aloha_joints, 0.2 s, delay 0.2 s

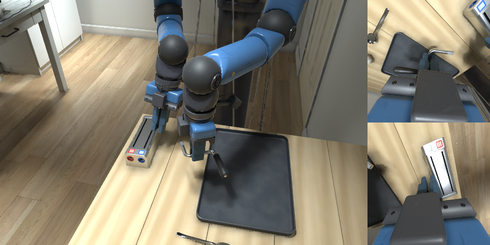R joints -22 -3 105 -13 -91 25, 445 -120 87, 25 -14 -96, -9 -99 12, 10. L joints -22 25 73 3 -100 -36, 544 19 115, -3 -3 -100, -85 -52 5, 8. Torso joints 776. Camera 1066 157 648, -74 -24 -63, -30 95 -1
[-0.381, 0.441, 1.280, 0.044, -1.738, -0.635, 0.09, -0.388, -0.059, 1.827, -0.225, -1.584, 0.438, 0.10, 0.776]

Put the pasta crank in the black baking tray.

[-0.382, 0.441, 1.282, 0.044, -1.739, -0.635, 0.00, -0.316, -0.075, 1.847, -0.166, -1.564, 0.325, 0.43, 0.776]
